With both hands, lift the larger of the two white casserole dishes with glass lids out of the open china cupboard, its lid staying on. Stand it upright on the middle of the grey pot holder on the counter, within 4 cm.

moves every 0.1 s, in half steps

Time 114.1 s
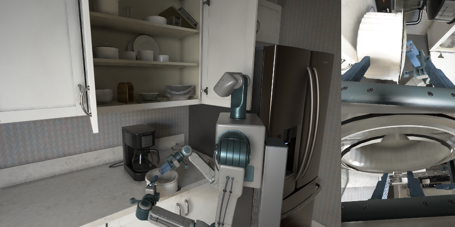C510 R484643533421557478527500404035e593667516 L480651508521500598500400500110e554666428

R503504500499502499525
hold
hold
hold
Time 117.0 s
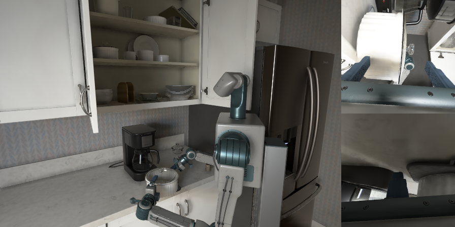C510 R496667576424566498525526407000e625652574 L480651508521500598500400500110e554666428

hold
hold
R501498499
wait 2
R501500499 L504498496501504499500
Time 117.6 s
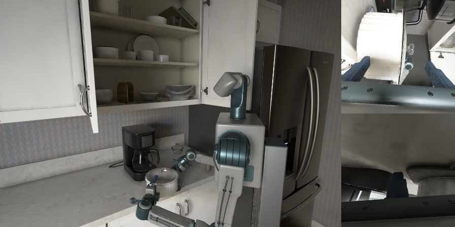C510 R496668576424566498525526407000e625653573 L480651508521500598500400500110e554666428

R501504496 L505500494504508498500
R501512493 L507500493507514498500
R500516492 L508502491507518498500
R500520492 L511500491508520497500
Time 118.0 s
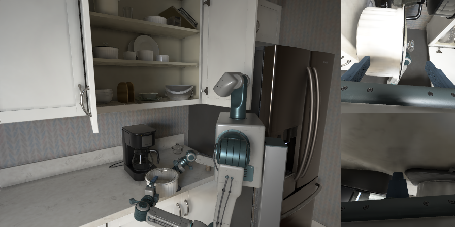C510 R496670575424566498525526407000e625653571 L481652507528496596499400497110e551666428

R500518492 L510500492510520498500
R501514496 L510498498510518498500
R501508496 L510498504508516497500
L509496511506512497500
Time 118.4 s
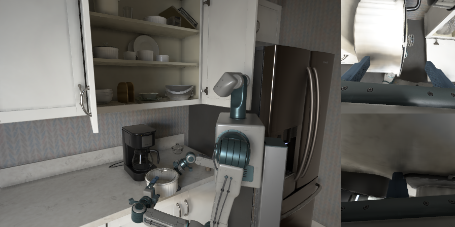C510 R496673575424565498525526407000e625655568 L482652507538491592497400492110e548666429

L508496515
L506498517
L507498520
L505498521
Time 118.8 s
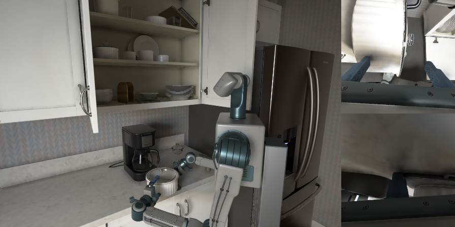C510 R496673575424566498525526407000e625655568 L483652510540490591496400491110e547665432

L507498522
L507498522
L507498522
L507498522
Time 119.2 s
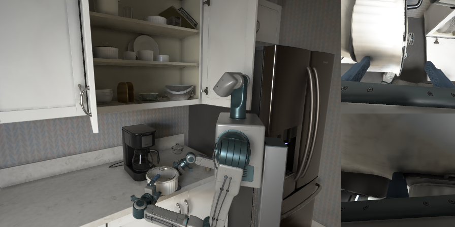C510 R496673575424566498525526407000e625655568 L484652514540490591496400491109e548665435

L507498522
L507498522
L507498522
R501498499 L505498518
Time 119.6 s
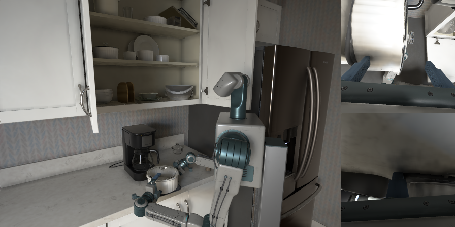C510 R496673575424566498525526407000e625655568 L485652518540490591496400491109e549664439

L503498514
L503498508
hold
hold
hold
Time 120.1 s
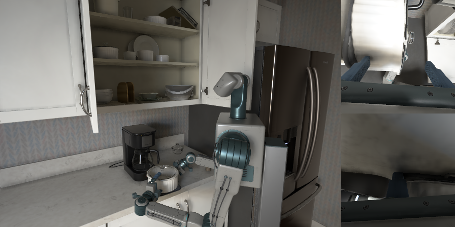C510 R496673575424566498525526407000e625655568 L485652519540490591496400491109e549664441

R502476507 L500500494
R502452515500496497500 L497500489
R500420524503488494500 L492500476
R500398527507478490500 L487496464
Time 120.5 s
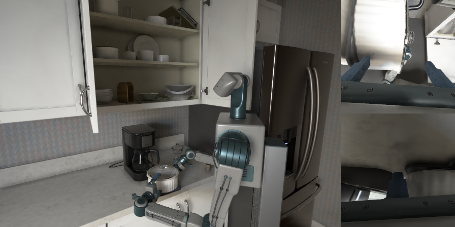C510 R496665578426567496528526408000e625652575 L484652517540490591496400491110e548664439

R501384523509472487500 L485490448499498501500
R505378510509470484540 L485482440496496502500
R496388475501470490540 L487472434493494505500
R484400437490470499540 L488464433490494505500
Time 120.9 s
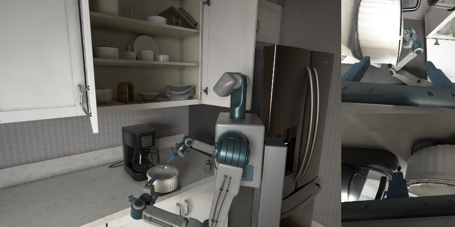C510 R495647578432572486545526415000e617640596 L481649508538493592497400494110e546665431

R480418403480470507540 L491460435490494505500
R485432383476472508540 L493460439490492505500
R494446373473470508540 L495468452
R501456371472470507526 L497476468496496502500
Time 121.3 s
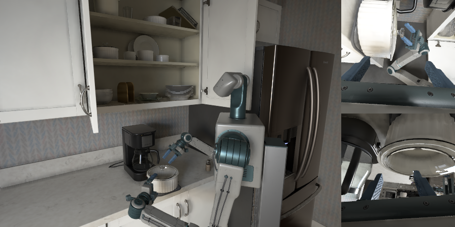C510 R493636560433566466558517420066e606646591 L480643499534499594500400499110e545666421

R492470387470472503500 L501486482
R477480409470474497500
R462492438473480494500
R459502459480484492500
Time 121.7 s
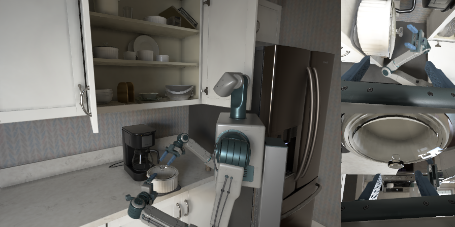C510 R489633545440560447569504427066e594656577 L480642497534500594500400500110e544666419

R471514479487490494500
R487524488
R498532493
R501534496
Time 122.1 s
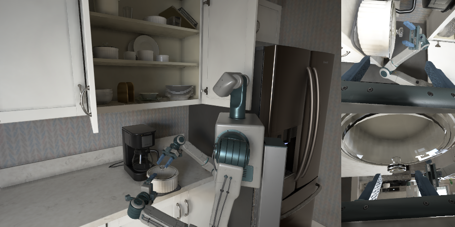C510 R486638543443559442571499430066e589658571 L480642497534500594500400500110e544666419

R501532496
R500526497
R499520499
R499512499
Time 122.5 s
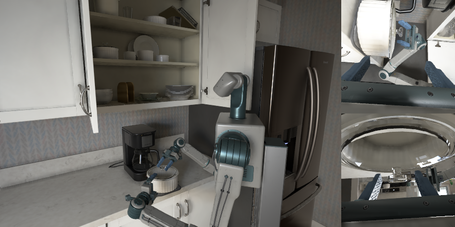C510 R485642543443559442571499430066e591660568 L480643497534500594500400500110e544666419

R501506499
hold
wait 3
R501498499500500500460
R501498499500500500460
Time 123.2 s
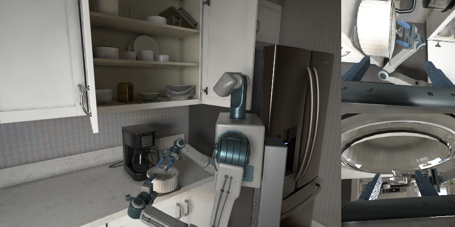C510 R485643543443559442571499430066e592660567 L480642497534500594500400500110e544666419

R501498499500500500460
hold
R503498497501500501460
R503498497501500501460
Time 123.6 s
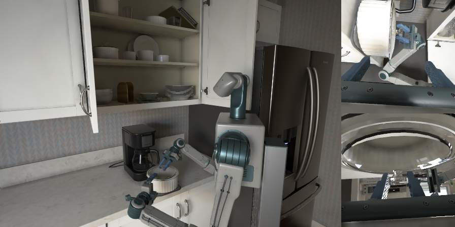C510 R485643543443559442571499430035e592660567 L480642498534500594500400500110e544666419

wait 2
R501498499
R501500499
R504502501
R507504504501502501500
R515504508501504501500
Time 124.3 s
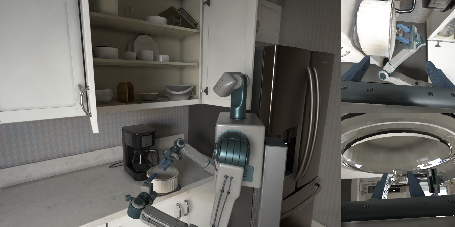C510 R486643543443559442571499429035e592660568 L480642497534500594500400500110e544666419

R520504513501508501500
R528504517501508501500
R535504524501508501500
R542504528501506501500
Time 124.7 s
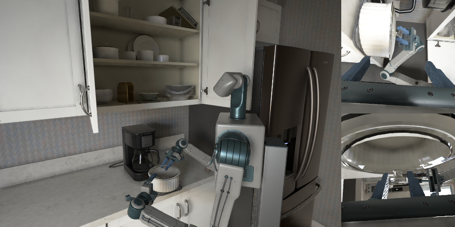C510 R489643545441558445568499427035e599658573 L480643497534500594500400500110e544666419

R548504533
R551504536503500500500
R551504539503494500500
R544504540503486500500
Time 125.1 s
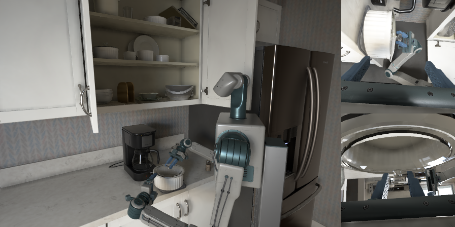C510 R497643551440558445567499426035e612649586 L480642497534500594500400500110e544666419

R536504538503478500500
R527504538503474500500
R524506539504472501500
R522506541504472501500
